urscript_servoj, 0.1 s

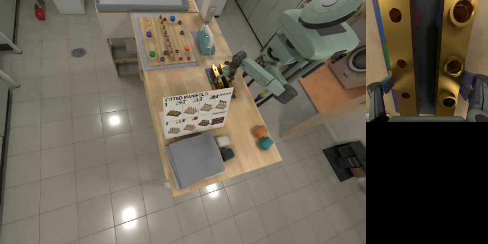R joints -69 108 75 137 70 86 26, 547 -17 13, 4 1 -100, -99 10 -4, 111. Torso joints 617. Base. Camera 1278 486 939, -30 -28 -91, -91 37 19
servoj([-1.2080, 1.8781, 1.3157, 2.3899, 1.2197, 1.5078, 0.4600])
rq_move(19)
set_torso([0.617])
set_base([0.000, 0.000, 0.0000])

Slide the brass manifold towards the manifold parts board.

servoj([-1.1728, 1.8869, 1.3056, 2.3779, 1.2112, 1.4963, 0.4372])
rq_move(39)
